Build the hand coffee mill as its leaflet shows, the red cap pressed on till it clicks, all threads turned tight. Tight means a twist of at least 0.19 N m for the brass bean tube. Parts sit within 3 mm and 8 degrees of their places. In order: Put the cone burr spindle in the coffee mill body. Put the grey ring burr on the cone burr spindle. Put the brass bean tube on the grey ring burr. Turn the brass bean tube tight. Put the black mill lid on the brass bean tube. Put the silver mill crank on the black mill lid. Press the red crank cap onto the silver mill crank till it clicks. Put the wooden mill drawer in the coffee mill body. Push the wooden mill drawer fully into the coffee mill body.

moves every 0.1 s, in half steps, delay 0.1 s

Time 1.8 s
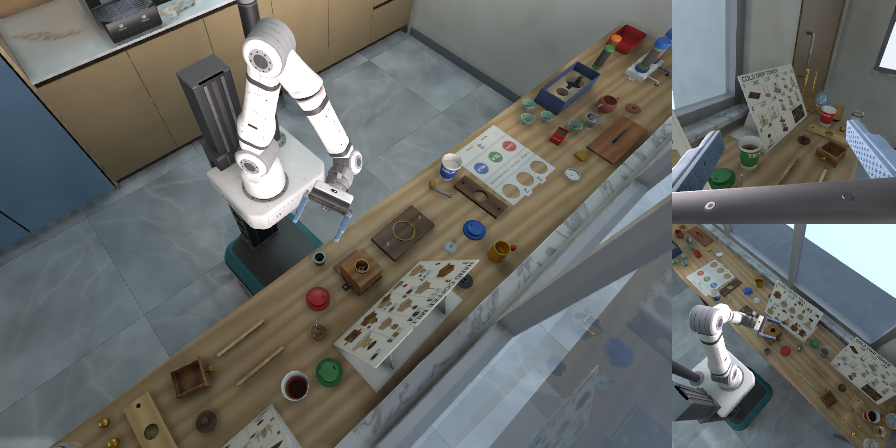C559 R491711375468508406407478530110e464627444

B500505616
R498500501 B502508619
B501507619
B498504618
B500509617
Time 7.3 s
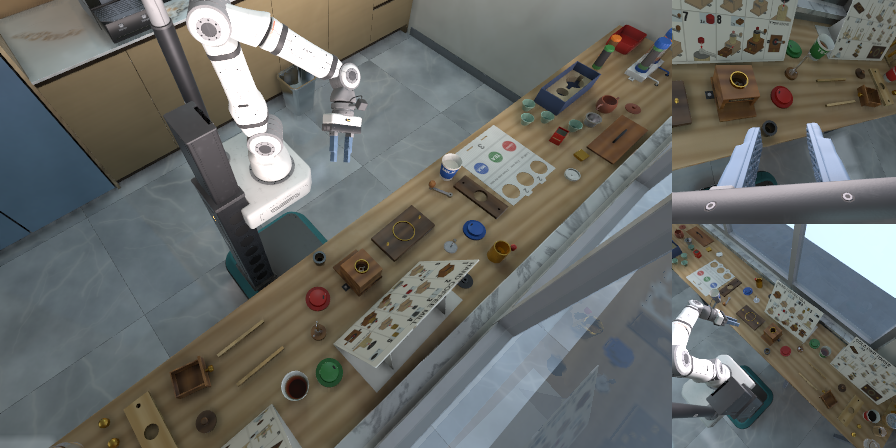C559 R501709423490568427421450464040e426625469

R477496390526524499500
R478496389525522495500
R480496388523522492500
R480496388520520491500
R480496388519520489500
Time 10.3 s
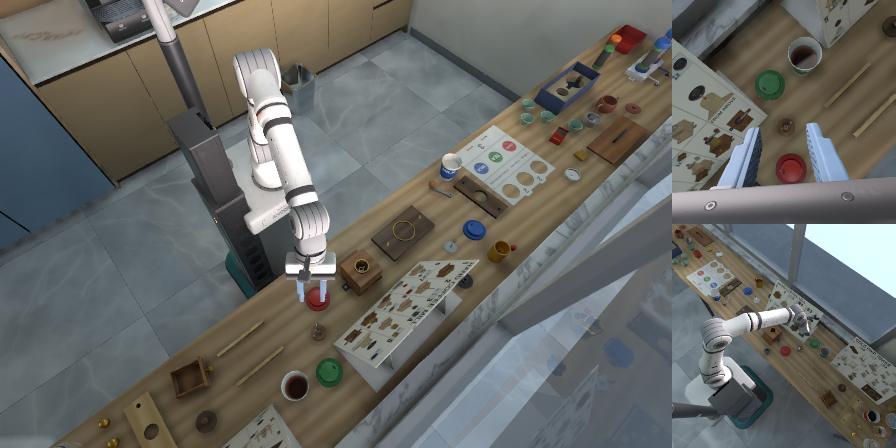C559 R485718328500591458400500499040e454643436

R500542500e498544501
R500540500e498544501
R500544500e498544501
R500542500e500544500
R500544500e500544500
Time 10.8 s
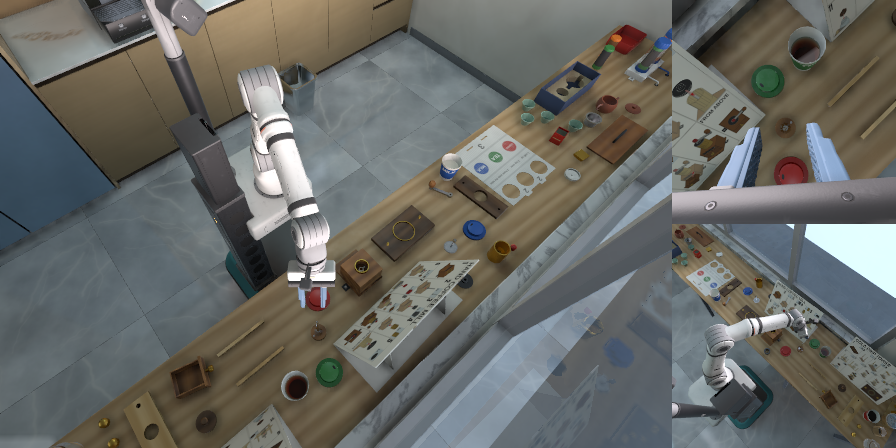C559 R485730328500591458400500499040e454654436

R500544500e500544500
R500542500e498544501
R500542500e498544501
R500542500e498544501
R501546502e500544500
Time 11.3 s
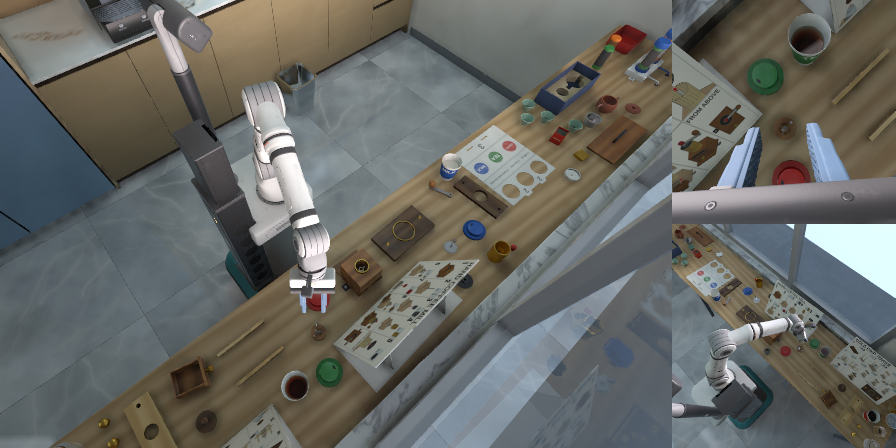C559 R485741328500591458400500499040e454666436

R500544500e500544500
R500544500e500544500
R500542500e500544500
R500542500e500544500
R500540500e499544503
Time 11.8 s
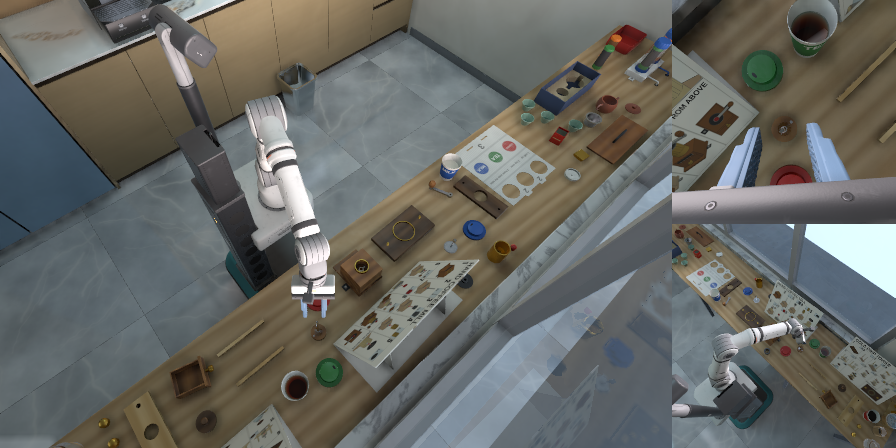C559 R485753328500591458400500499040e454677436

R500532500e498544504
R500522500e498532504
hold
hold
hold
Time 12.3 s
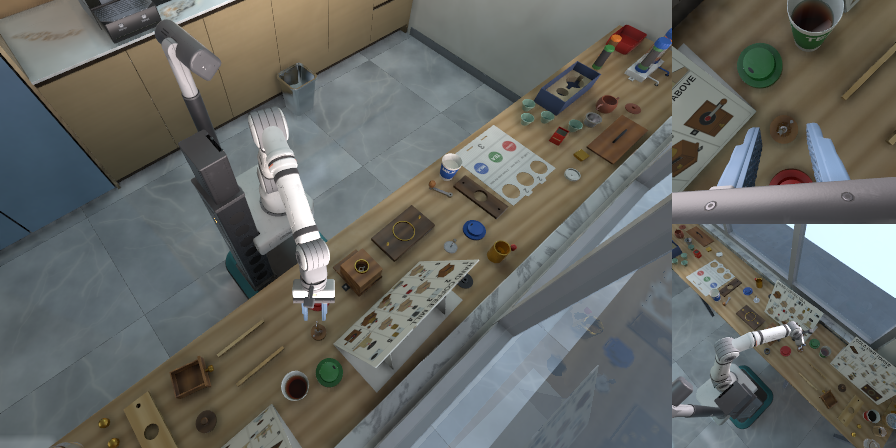C559 R485758328500591458400500499040e454683437

hold
hold
R503518498
R506536494499500498500
R507560493
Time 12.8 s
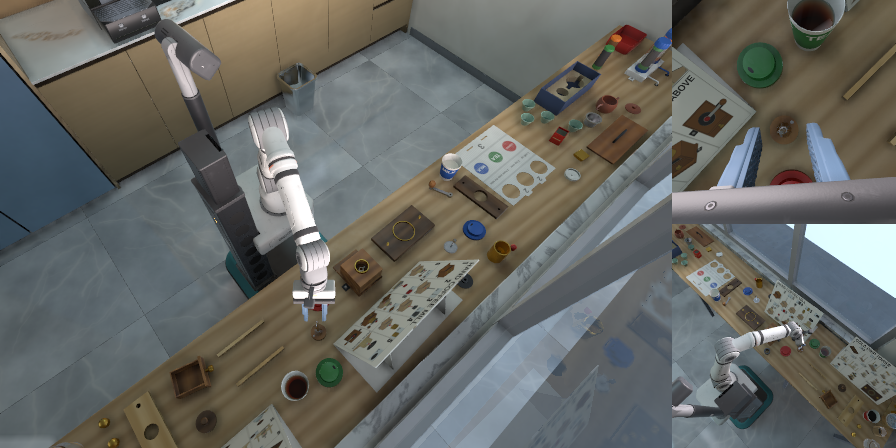C559 R486762328500591458400500499040e454684435

R506574494
R505582497
R502574499
R501554502
R501536502
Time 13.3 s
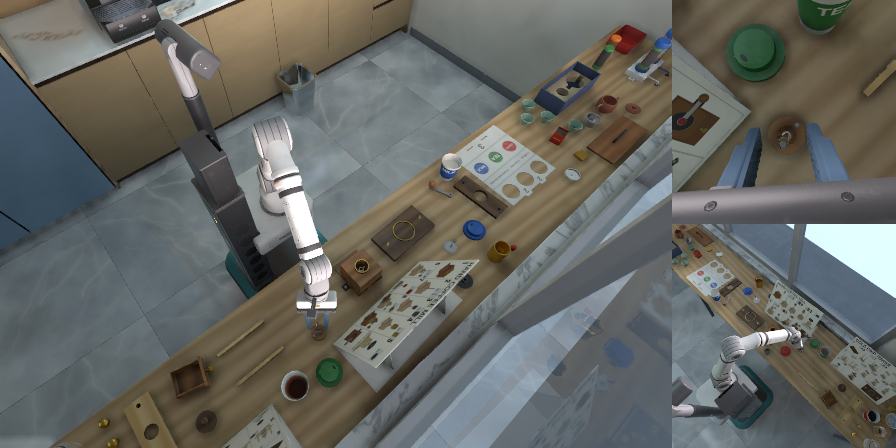C559 R487780326501590457400500499040e457686429

R501520502
hold
hold
hold
R500498500500500500460
hold
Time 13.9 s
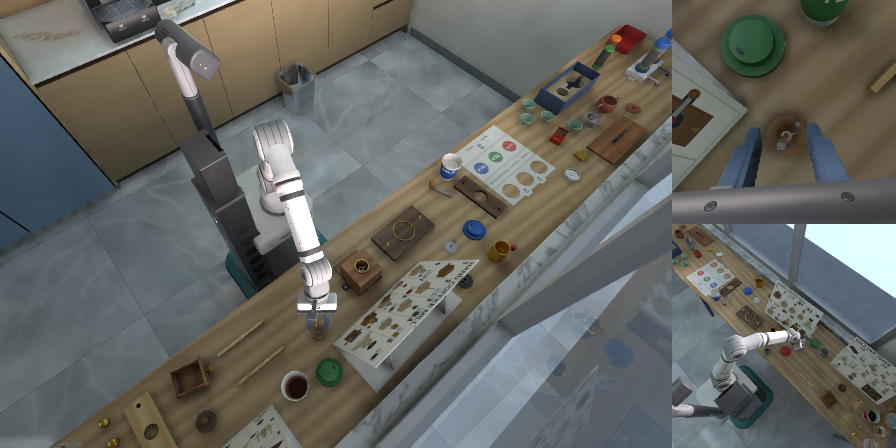C559 R487782327501590457400500499038e457687428

hold
hold
hold
hold
hold
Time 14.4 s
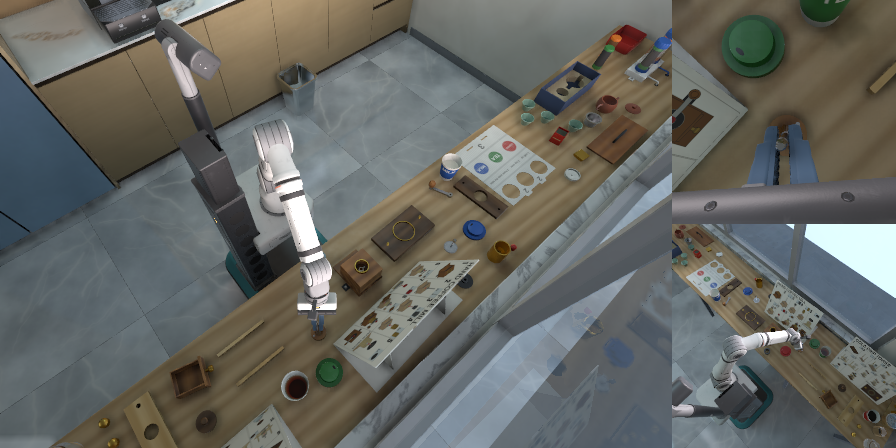C559 R487782327501590457400500499008e457687428

R500500500
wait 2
R500480500
R503458505500502500500
R516440523500504500500
R533438545500506500500
R548442564
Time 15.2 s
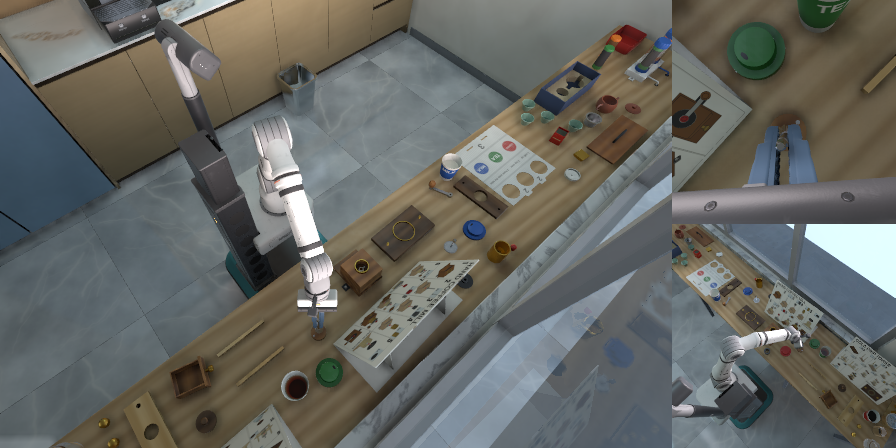C559 R489773330500590457400500501007e456684435

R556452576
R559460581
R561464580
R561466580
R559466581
